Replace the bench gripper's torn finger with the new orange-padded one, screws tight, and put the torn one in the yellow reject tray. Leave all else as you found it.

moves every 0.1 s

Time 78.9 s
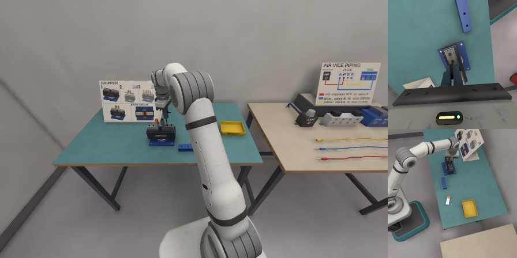C542 R463622415499600499466499406004e500540332 E483541

R500500499500554500500
R499500499500554500500
R498500499500554500500
R499500499500554501500
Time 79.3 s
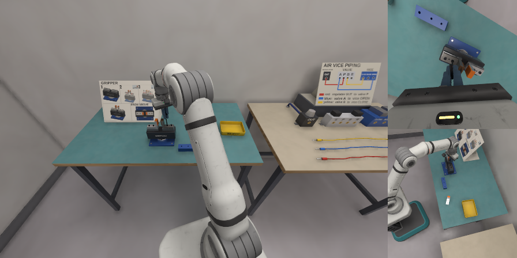C542 R462622414500600500408500460004e499540332 E483541

R499500500500553501500
R499500500500553500500
R498500500500554500500
R499499500500554500500
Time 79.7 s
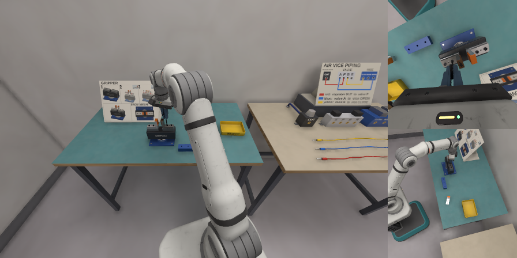C542 R462622414500600500408500538004e499540332 E483541

R500499500500553500500
R500500501500553500500
R499500501500554500500
R500500501500554500500
